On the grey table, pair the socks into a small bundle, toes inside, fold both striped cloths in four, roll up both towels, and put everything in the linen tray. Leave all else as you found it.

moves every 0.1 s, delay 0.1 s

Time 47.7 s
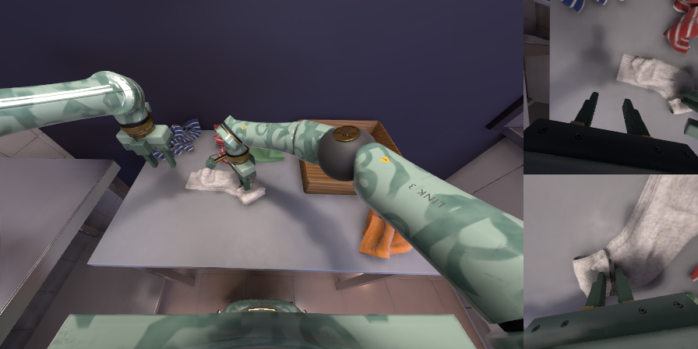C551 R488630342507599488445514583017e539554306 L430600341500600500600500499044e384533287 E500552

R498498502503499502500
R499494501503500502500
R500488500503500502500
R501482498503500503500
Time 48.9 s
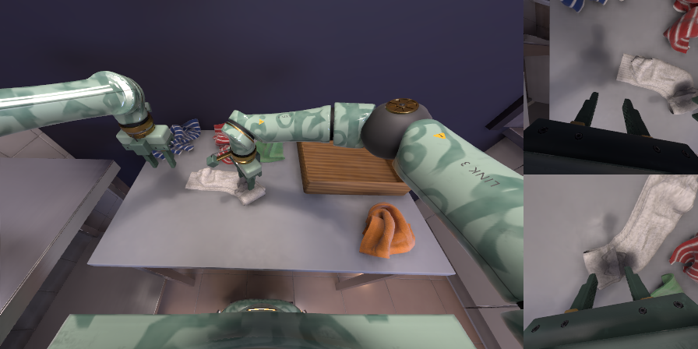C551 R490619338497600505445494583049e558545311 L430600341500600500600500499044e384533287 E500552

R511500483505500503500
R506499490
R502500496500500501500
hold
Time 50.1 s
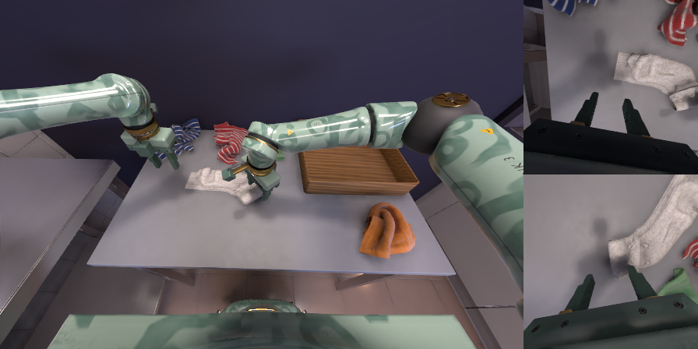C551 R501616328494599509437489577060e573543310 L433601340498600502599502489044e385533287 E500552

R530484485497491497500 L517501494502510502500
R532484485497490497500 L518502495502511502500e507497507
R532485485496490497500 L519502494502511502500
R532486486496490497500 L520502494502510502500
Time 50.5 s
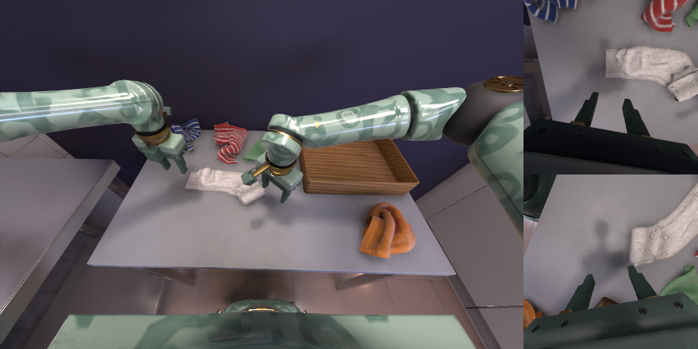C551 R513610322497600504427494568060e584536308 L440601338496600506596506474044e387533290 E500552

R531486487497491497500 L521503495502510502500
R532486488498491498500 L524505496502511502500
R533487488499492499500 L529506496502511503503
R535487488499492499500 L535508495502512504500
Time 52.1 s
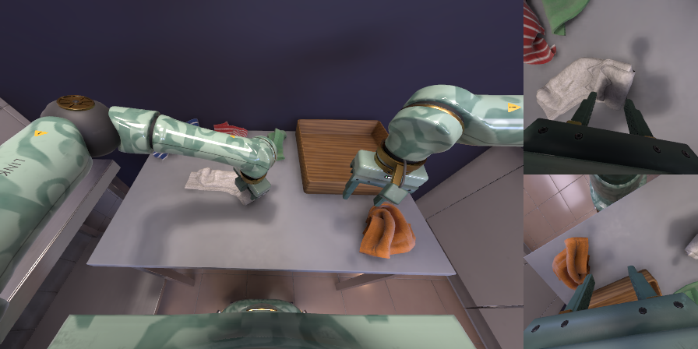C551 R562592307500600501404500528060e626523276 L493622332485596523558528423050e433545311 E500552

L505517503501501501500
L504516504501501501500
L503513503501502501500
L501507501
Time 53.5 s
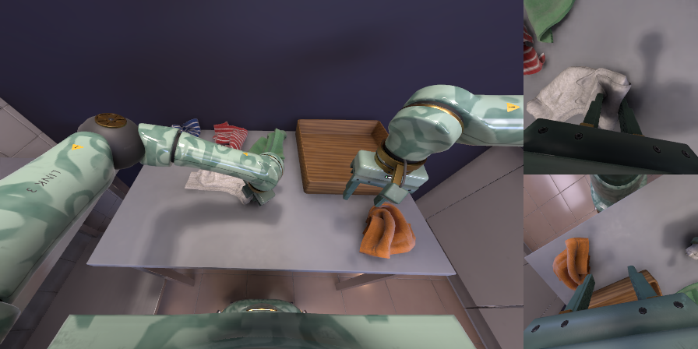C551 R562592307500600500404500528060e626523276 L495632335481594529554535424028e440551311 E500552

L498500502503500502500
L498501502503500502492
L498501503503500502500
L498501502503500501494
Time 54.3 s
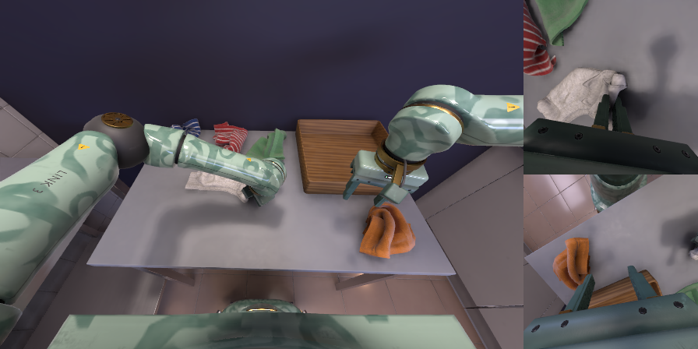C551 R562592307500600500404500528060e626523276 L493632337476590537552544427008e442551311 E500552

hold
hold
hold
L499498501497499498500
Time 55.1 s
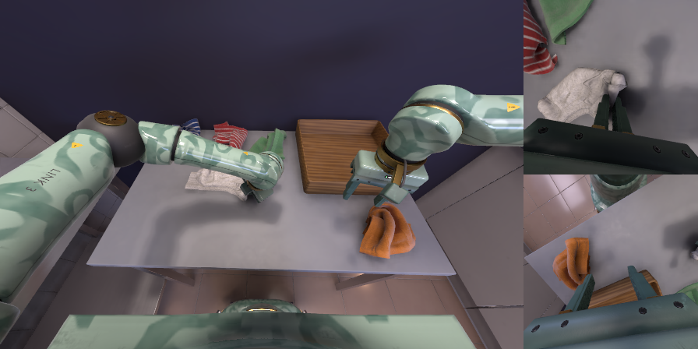C551 R562592307500600500404500528060e626523276 L493630338478592532556539427008e439550311 E500552

L496487506492497494500
L496488506492497494500
L496489505493496494500
L497490504493496494500
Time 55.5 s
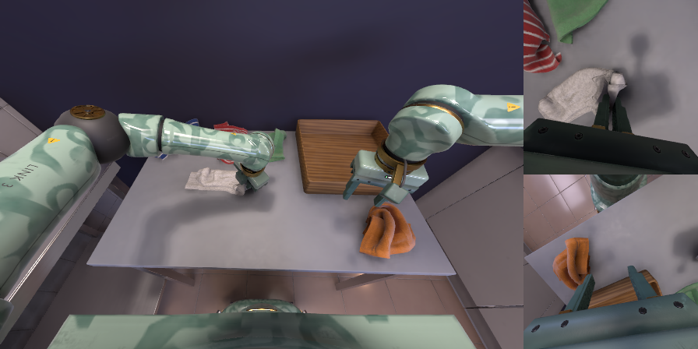C551 R562592307500600500404500528060e626523276 L491625341485597520562525426008e433548311 E500552

L497492503493497495500
L498495502496498497500
hold
hold
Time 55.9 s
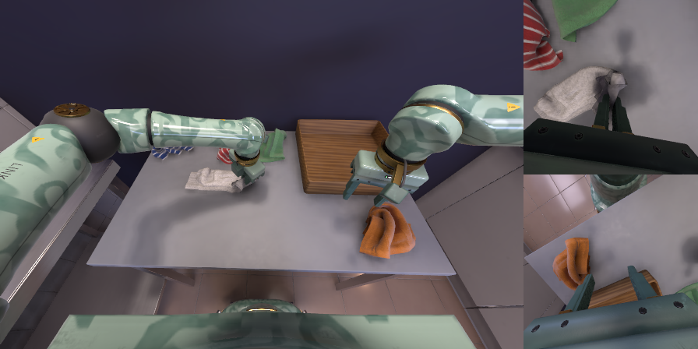C551 R562592307500600500404500528060e626523276 L490622342491599511566514427007e430547311 E500552

hold
L496497502497495497500
L491495506495489494500
L488493509494486493500
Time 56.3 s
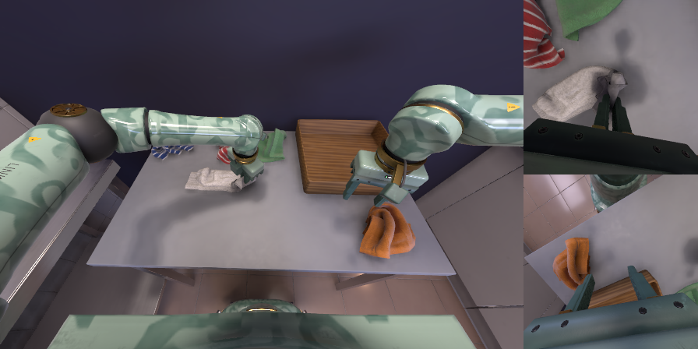C551 R562592307500600500404500528060e626523276 L489621343493599508570511430007e429547311 E500552

L487493510494486493500
L486493509494487494500
L486495507495487493500
L487499506496487492500
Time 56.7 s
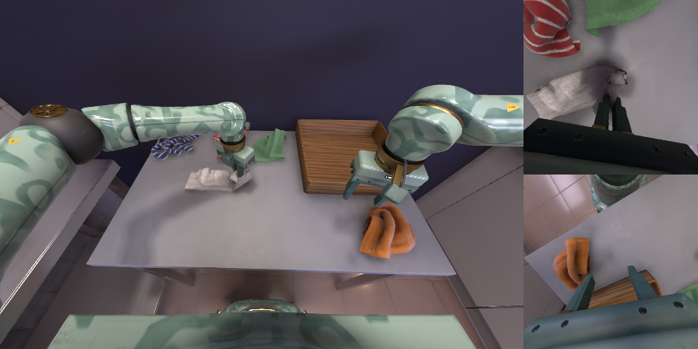C551 R562592307500600500404500528060e626523276 L483618347502600499583498445007e423547309 E500552

L488502504496487490500
L488504504496488489500
L488505504497488489500
L488507503497488489500
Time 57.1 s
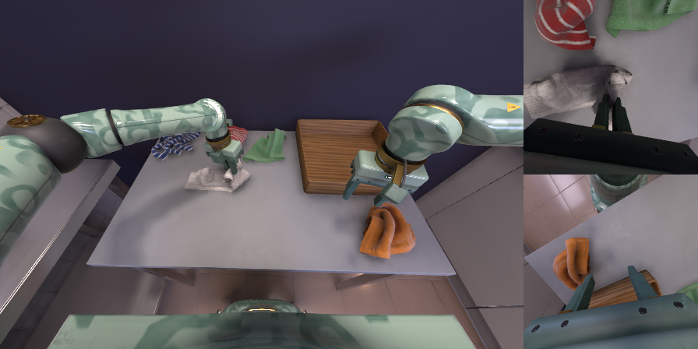C551 R562592307500600500404500528060e626523276 L478619350517598495590482461007e416549307 E500552

L488508502497488488500
L489509502497488488500
L490509502497488489500
L490509502497488489500
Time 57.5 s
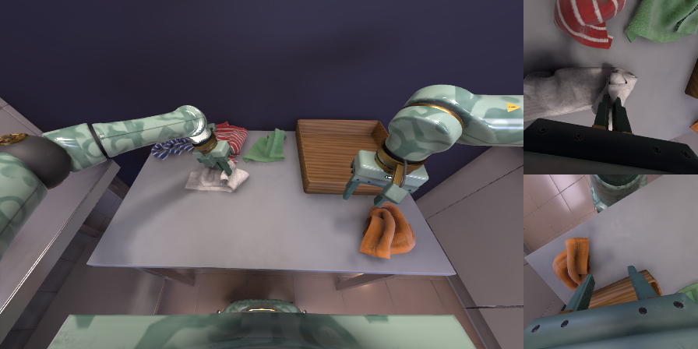C551 R562592307500600500404500528060e626523276 L473623351534594495591466478007e407555302 E500552

L491508501498488489500
L492507501498489489500
L493505501497489489500
L496503501498493493500
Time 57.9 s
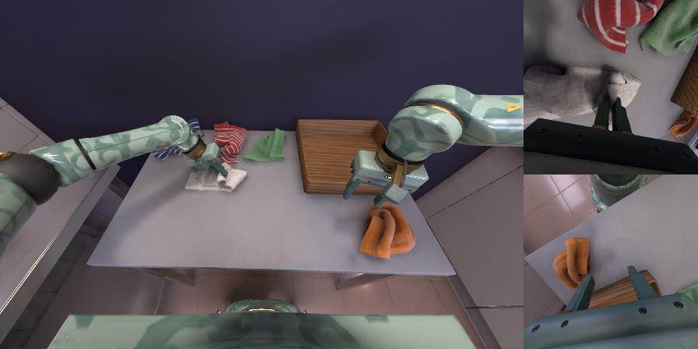C551 R562592307500600500404500528060e626523276 L470626352549587498587451494007e401560297 E500552

hold
hold
hold
hold
hold
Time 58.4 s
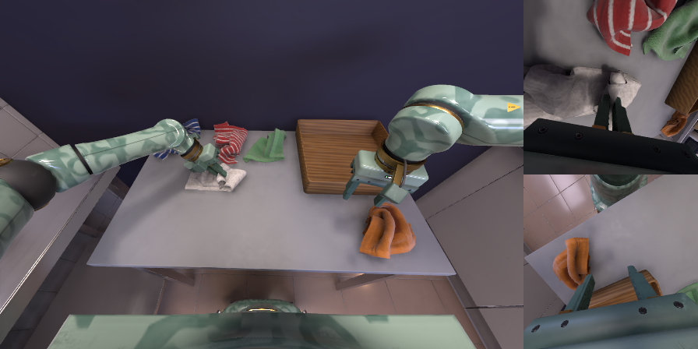C551 R562592307500600500404500528060e626523276 L469627352553585499585447499007e399562295 E500552

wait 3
L498500499499499496500
L497500499499499493500
L495501499500500492500
L494501500500500492500
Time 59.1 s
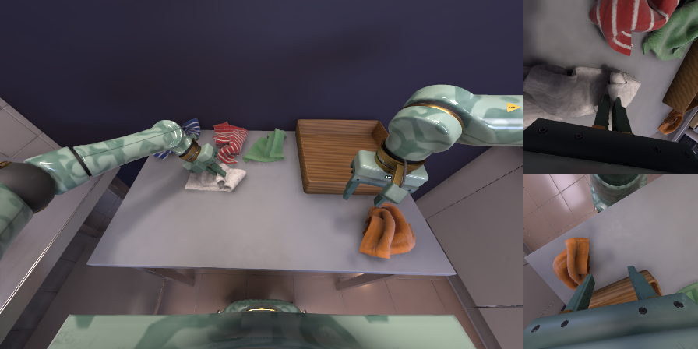C551 R562592307500600500404500528060e626523276 L468627352557582499582443499007e398563294 E500552

L494501500500500492500
L494501500500500492500
L494501500500500492500
L495500500500499493500
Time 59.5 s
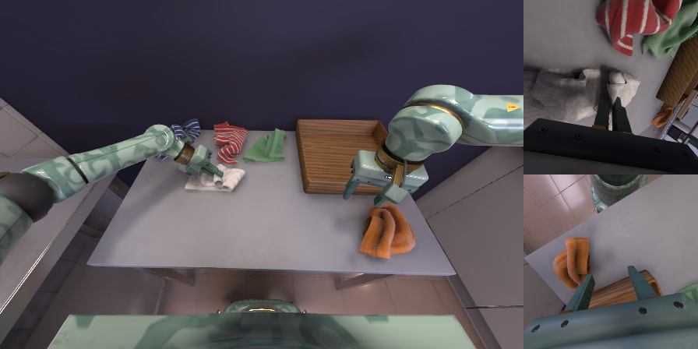C551 R562592307500600500404500528060e626523276 L466627352566575499575434499007e396566291 E500552

L497500500500499496500
L499499499500500498500
L501499499
hold
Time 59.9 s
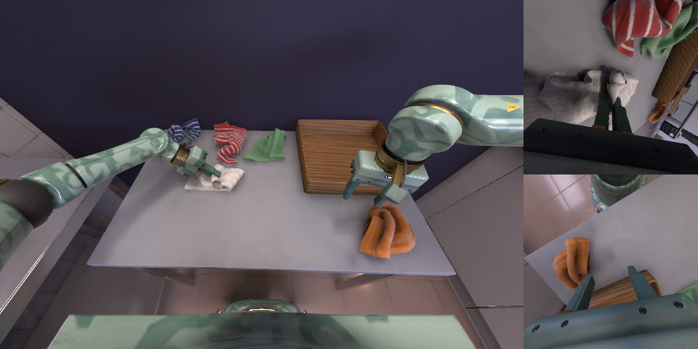C551 R562592307500600500404500528060e626523276 L464627352571571499571429499007e396568290 E500552

hold
hold
L500499500500500500505
hold
hold
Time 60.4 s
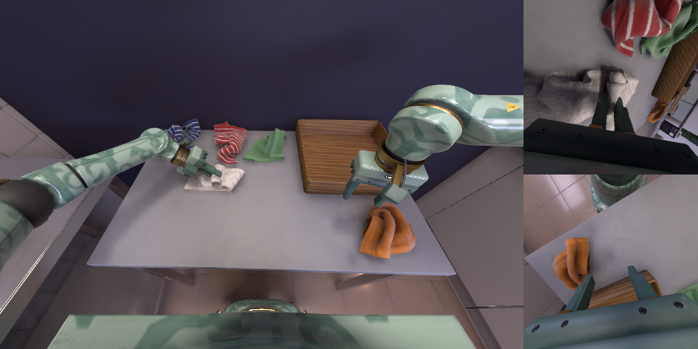C551 R562592307500600500404500528060e626523276 L464627352571571499571429499012e396568290 E500552

L500499499500500500497
L500499499500500500497
L500499500500500500497
hold
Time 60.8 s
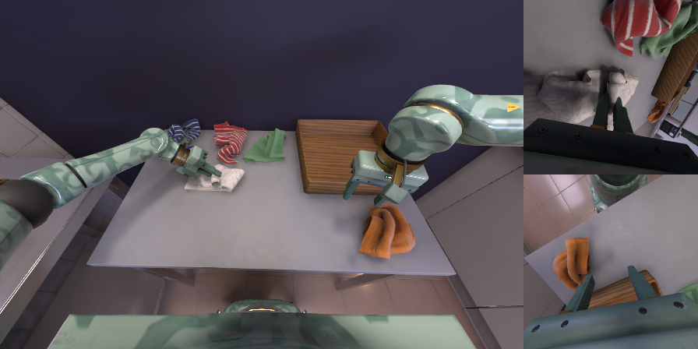C551 R562592307500600500404500528060e626523276 L464627352571571499571429499008e396568290 E500552

hold
L500500499500500500508
hold
L500499499500500500508
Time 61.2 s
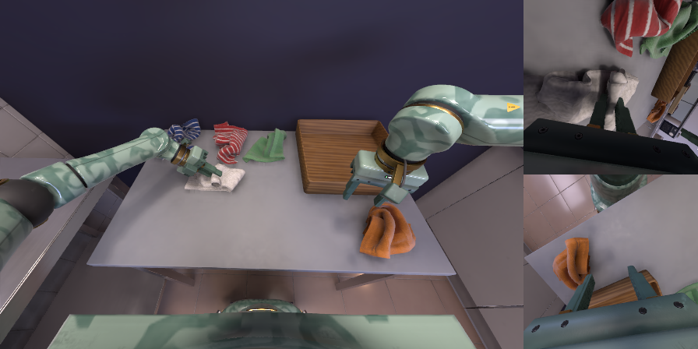C551 R562592307500600500404500528060e626523276 L464627352571571499571429499016e396568290 E500552

L500498500
L499497500
L497495500500500503500
L493491500500500509500
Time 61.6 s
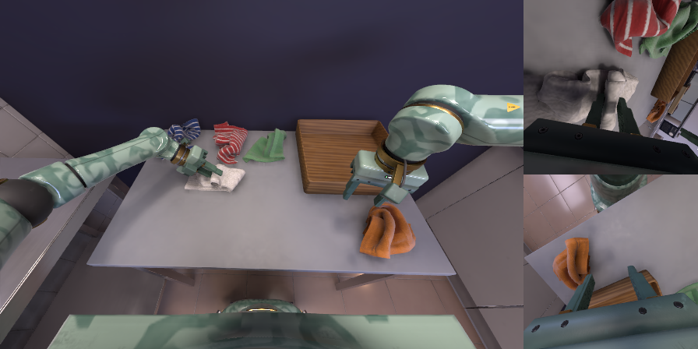C551 R562592307500600500404500528060e626523276 L464627352570571499571430499024e396568290 E500552

L489487500500500512500
L485484500500500513500
L485484499500500514500
L487486500500500514507e498477506
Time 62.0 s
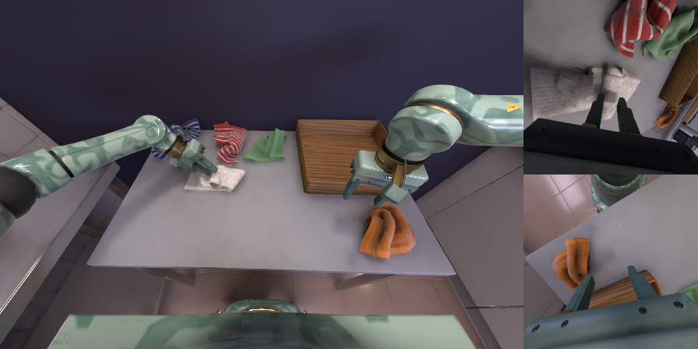C551 R562592307500600500404500528060e626523276 L459621352557582499582443499024e393561291 E500552

L494489500500501514500
L501492500500503516509
L507495499501504517500
L511496500501504517508
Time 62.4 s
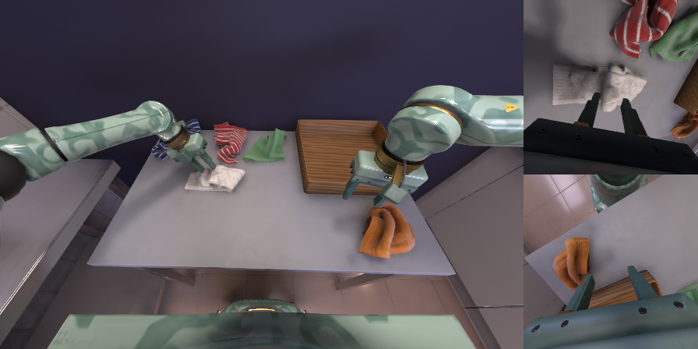C551 R562593307500600500404500528060e626523276 L458617352537593499593463497038e395553294 E500552

L514496500501504517500
L517496500501504517507
L518496499501504517500
L517497499500504517507
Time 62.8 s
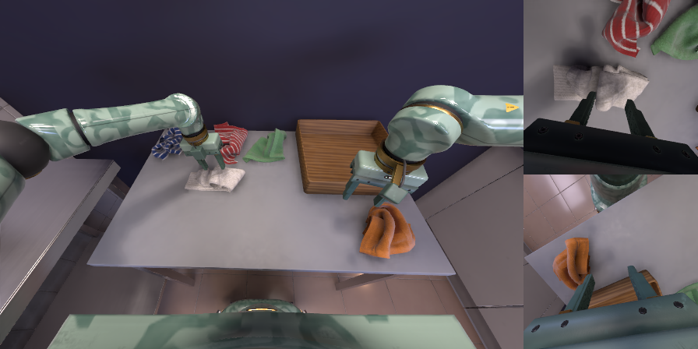C551 R562593307500600500404500528060e626523276 L464616352513599499599487491053e404548302 E500552

L515497500500504517500
L513497500501504517500
L508498500501503513500
L504499499
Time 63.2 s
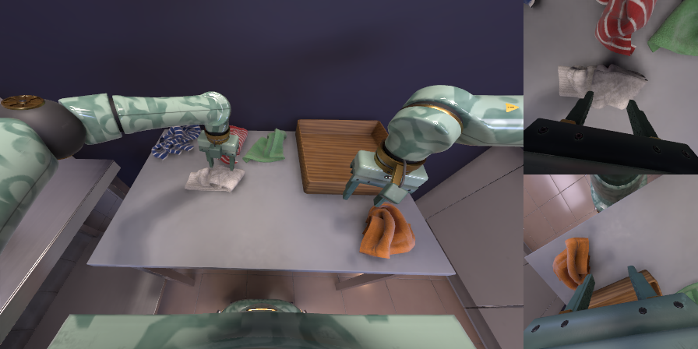C551 R562593307500600500404500528060e626523276 L470615352489599500598511485060e419543309 E500552

hold
hold
L501500500500501500500
L505502500501504503500
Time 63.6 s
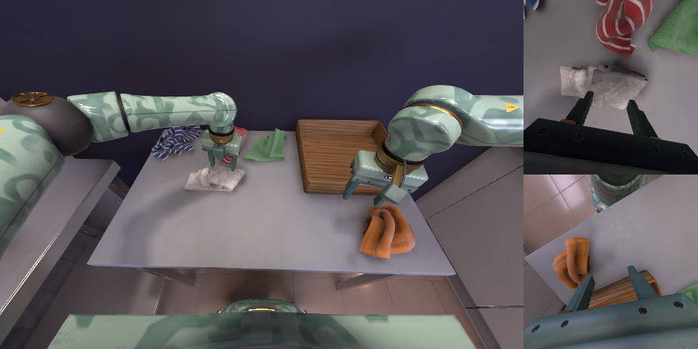C551 R562593307500600500404500528060e626523276 L470615352486599500598514485060e422542310 E500552

L509504499503507505497
L512506499503509506500
L514508499503509507500
L514509499503509507500
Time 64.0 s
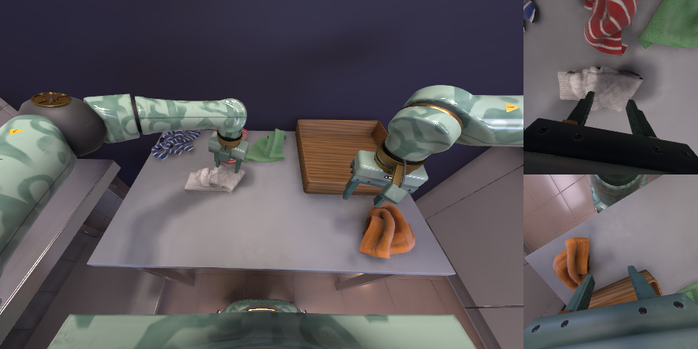C551 R562593307500600500404500528060e626523276 L474617352479598505595521475057e427543311 E500552

L514509499503509506500
L510509499503509506500
L507510499503508506500
L504511500502506505500
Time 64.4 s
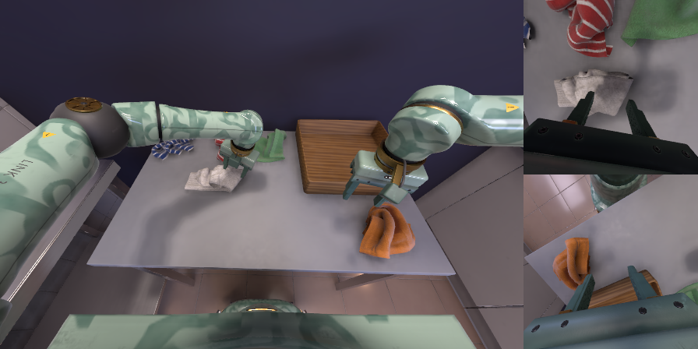C551 R562593307500600500404500528060e626523276 L479622352471595512588532465057e435545311 E500552

L500513500501503503500
L498514500501502502500
L498514500
L498513500500502501500
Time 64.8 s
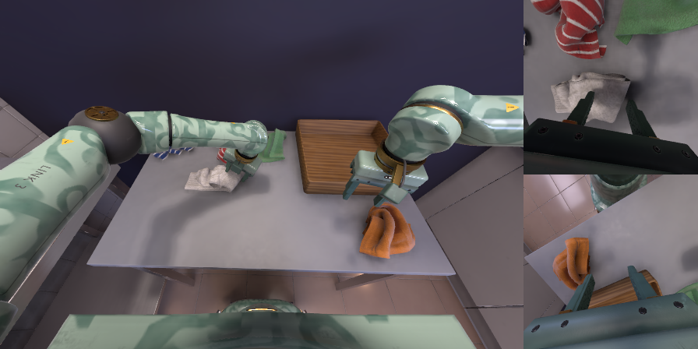C551 R562593307500600500404500528060e626523276 L480627352467593516585536461057e438549311 E500552

L499510500500502501500
L499505500
hold
hold
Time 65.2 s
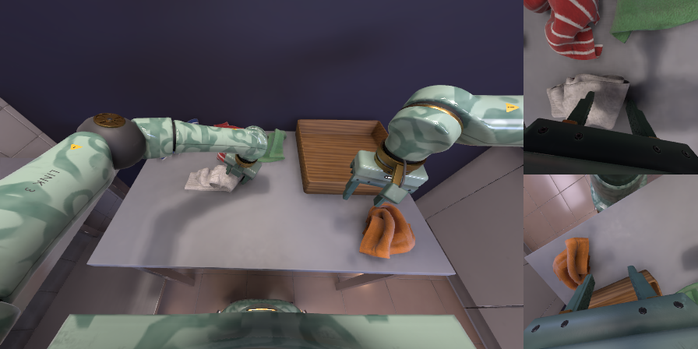C551 R562593307500600500404500528060e626523276 L479631352467593516584537459057e439551311 E500552

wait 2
L499501500501500502491
L498501500501500503483
L497501501501500504500
L496500501502500503490
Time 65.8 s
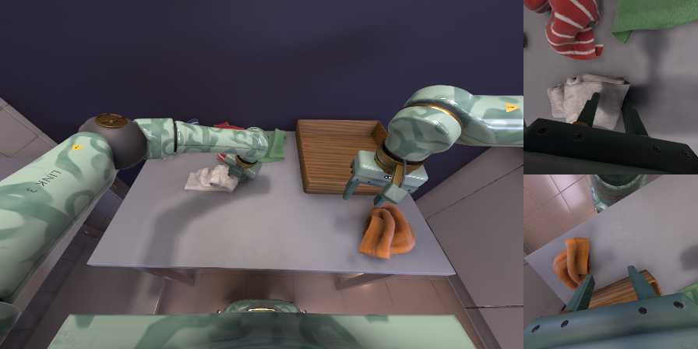C551 R562593307500600500404500528060e626523276 L479631352465592517583539460040e440552311 E500552

L496500501502500503490
L496500502502500503493
L496500502501500503500
L496500501501500503492
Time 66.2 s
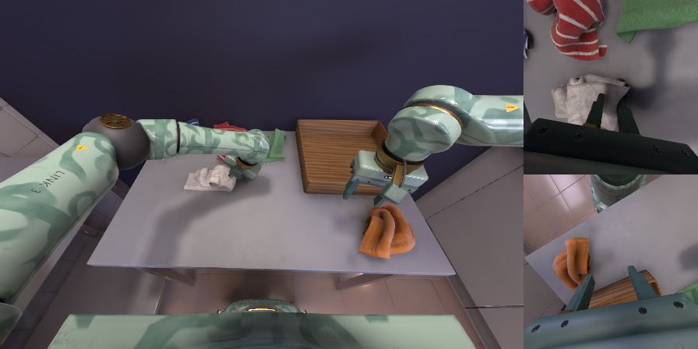C551 R562593307500600500404500528060e626523276 L477631353461590519581544461023e441552311 E500552

L497500501502500503500
L497500501502500503493
L497500501501500503500
L497500501501500503500
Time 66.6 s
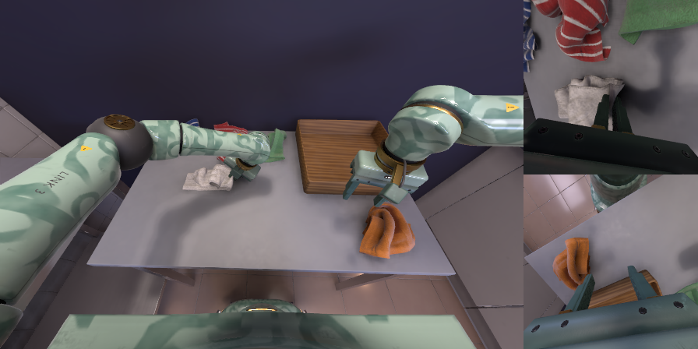C551 R562593307500600500404500528060e626523276 L476632354457588521579548462008e442552311 E500552

L498500500502500503500
L499500500502500503500
hold
L500500500500500501500
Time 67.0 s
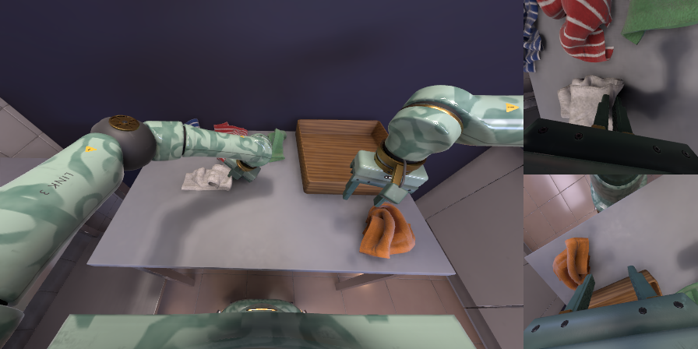C551 R562593307500600500404500528060e626523276 L475632354453585523577552463008e444552311 E500552

hold
hold
hold
L498497499499498496500
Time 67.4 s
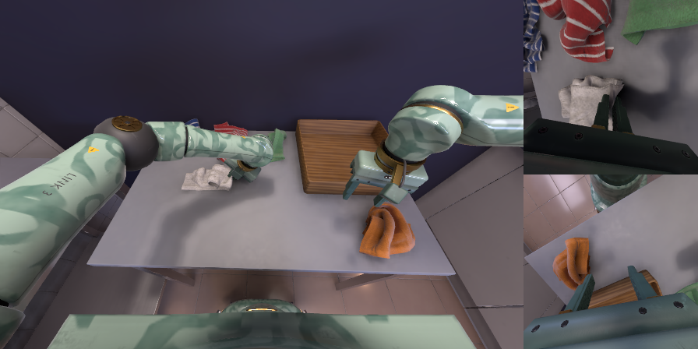C551 R562593307500600500404500528060e626523276 L475632354452585523576553463008e445552311 E500552

L497493499497496491500
L496490499496495489500
L495489499496495489500
L495488499496495489500
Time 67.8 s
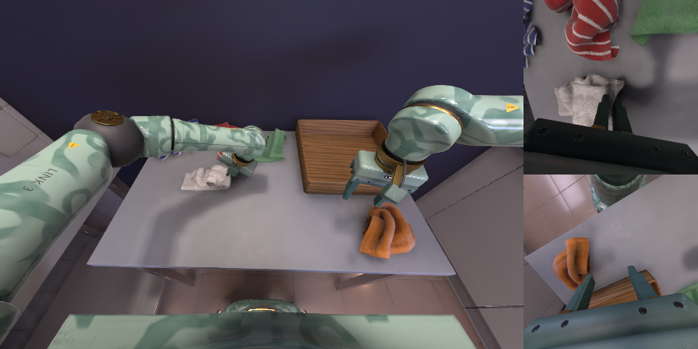C551 R562593307500600500404500528060e626523276 L474629354462591517584542465008e439550311 E500552

L495488500496495489500
L495489499496495489500
L495489499496495490500
L496490499496496490500
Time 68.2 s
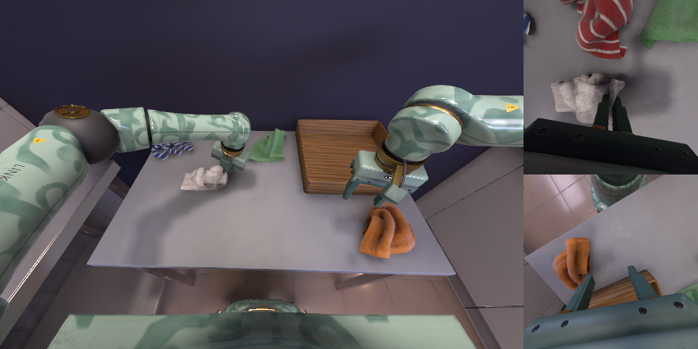C551 R562593307500600500404500528060e626523276 L472624354476597509592526470008e429548310 E500552

L497491499497496490500
L497495500498497493500
L499498500
hold
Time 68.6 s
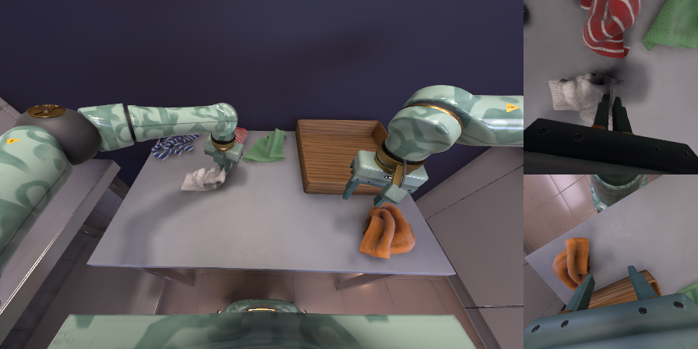C551 R562593307500600500404500528060e626523276 L471621354487599505595514473008e422547309 E500552

hold
hold
hold
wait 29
L495497498499497495500e489496497
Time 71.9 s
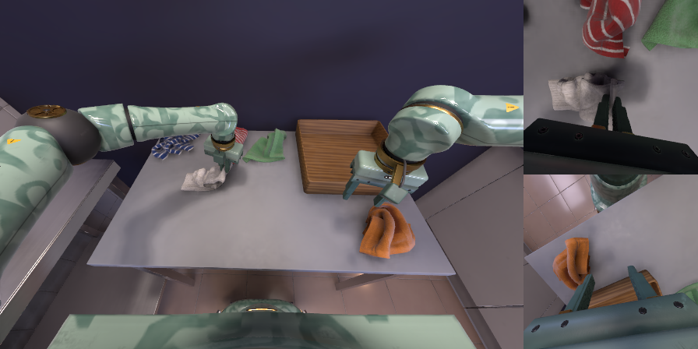C551 R562593307500600500404500528060e626523276 L471621354487599505595514473008e422547309 E500552

L489494497498495491500
L484491497498494488500
L482491497498493488500
L482490497498493488500
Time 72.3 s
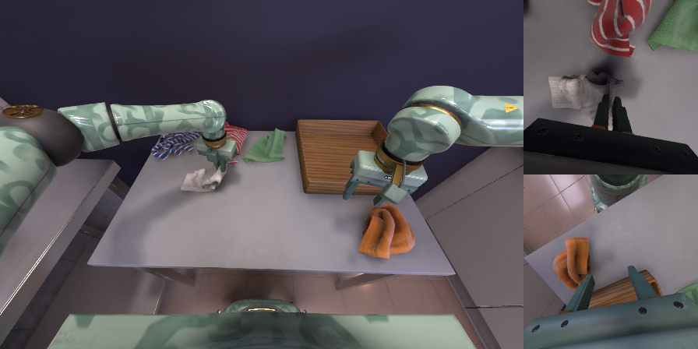C551 R562593307500600500404500528060e626523276 L467619353497600502598503478008e415546307 E500552

L482491497498493488500
L482493497498494488500
L482495497498494488500
L483499498498495488500
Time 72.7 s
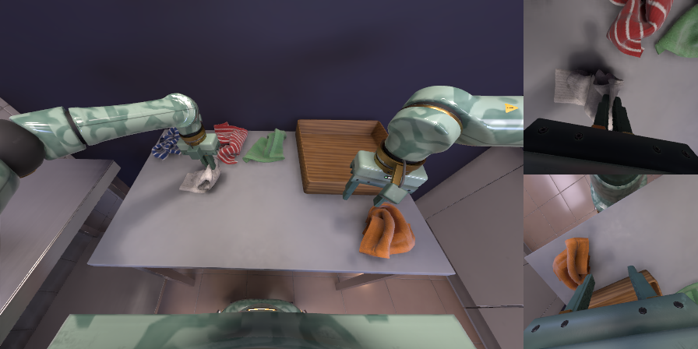C551 R562593307500600500404500528060e626523276 L459616352515599500598485488008e402547301 E500552

L484502498499496488500
L485504498499497487500
L485505498500497487500
L484507498500497487500
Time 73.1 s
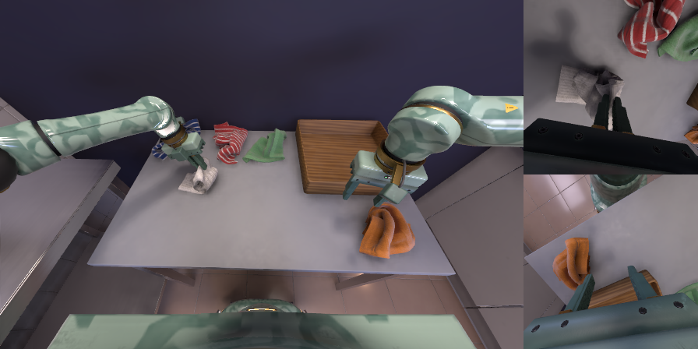C551 R562593307500600500404500528060e626523276 L452616352533595499594467494008e393550294 E500552

L485508498500498487500
L486508498499498487500
L486509498499497487500
L487509498500497487500
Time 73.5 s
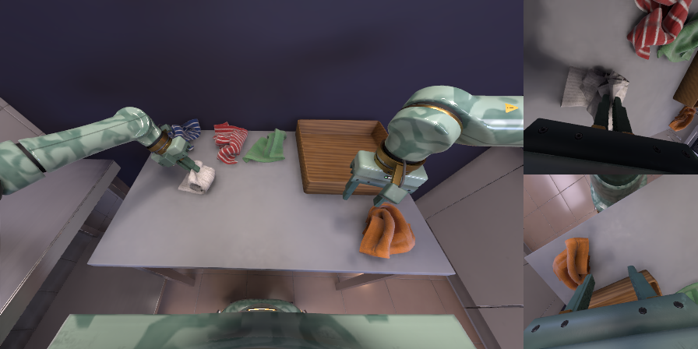C551 R562593307500600500404500528060e626523276 L446619351550587500587450498008e388555288 E500552

L488508498500497487500
L490506499500497487500
L492505499500497488500
L495503499500498492500
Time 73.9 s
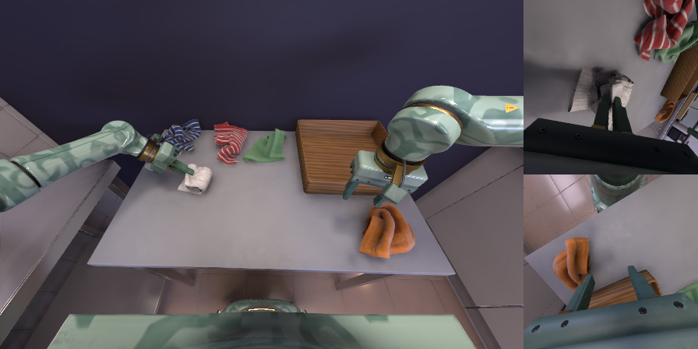C551 R562593307500600500404500528060e626523276 L441623351566576502576434502008e385561283 E500552

hold
hold
hold
hold
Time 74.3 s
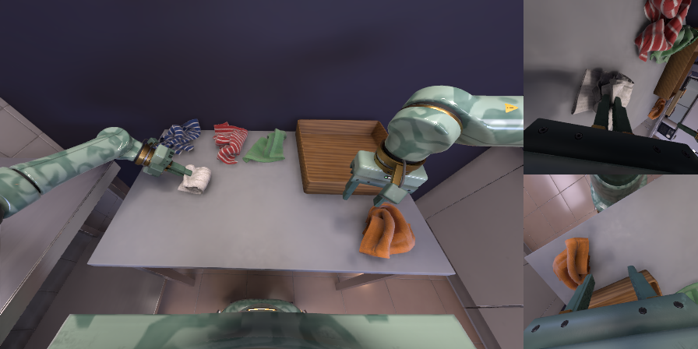C551 R562593307500600500404500528060e626523276 L439624351571571503571429503008e385563282 E500552

hold
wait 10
L497502499500500498500
L495504499500500497500
L493506498500500496500
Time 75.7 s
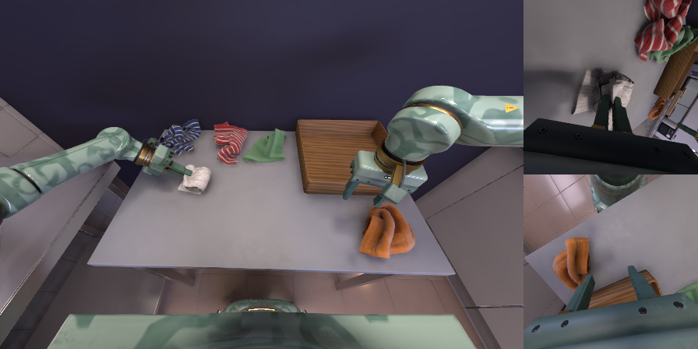C551 R562593307500600500404500528060e626523276 L439624351571570503570429503008e385563281 E500552

L492506499500500496500
L493505499500500496500
L495503499500500496500e502509498
L497501499e502508498
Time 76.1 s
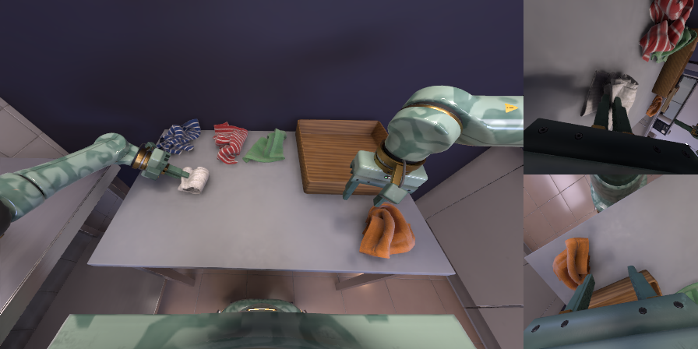C551 R562593307500600500404500528060e626523276 L436627350575566503566425503008e386566281 E500552

L498500499500500499507e501505498
Le500502499
L500499499500500500509
L499498500
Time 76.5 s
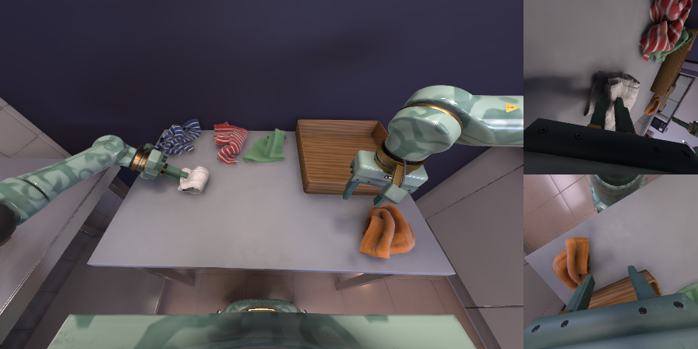C551 R562593307500600500404500528060e626523276 L435627350577564503564423503015e386568280 E500552

L498497500500500501500
L494495500500500505500
L490492500500500509500
L484489500499500511500
